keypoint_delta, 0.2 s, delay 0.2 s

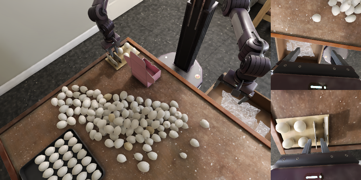R -192 774 688, 0 100 0, -73 1 -68, 30. L 371 674 327, 0 100 0, -74 0 68, 110. Base. Camera 1590, -6 88 47, 100 7 0

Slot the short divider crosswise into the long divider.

R500505501499500499499500499 L500500500500500500500500500 B500500500
